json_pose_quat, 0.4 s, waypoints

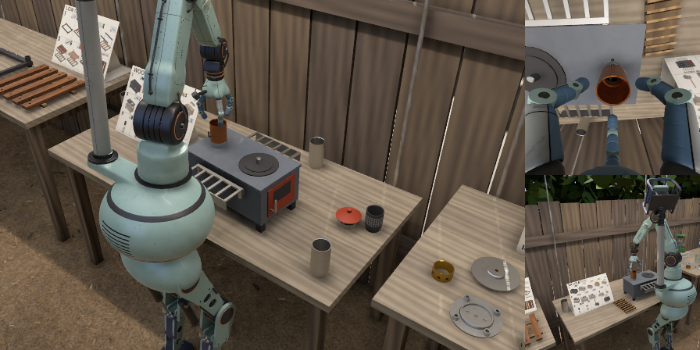R 349 122 970, 0 0 -100, 60 80 0, 76, tips 0 -46 146, 40 23 147, -39 23 146. Base. Camera -877 -1004 1902, 65 49 -58, 60 -80 0
{"arm": {"position": [0.349, 0.122, 0.970], "rotation": [0.002, 0.314, 0.949, 0.000], "gripper": 0.076, "thumb": [0.000, -0.046, 0.146], "index": [0.040, 0.023, 0.147], "middle": [-0.039, 0.023, 0.146]}, "base": [0.000, 0.000, 0.000]}

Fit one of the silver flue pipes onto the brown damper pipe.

{"arm": {"position": [0.350, 0.122, 0.978], "rotation": [0.001, 0.314, 0.949, -0.001], "thumb": [0.000, -0.047, 0.146], "middle": [-0.040, 0.023, 0.147]}}
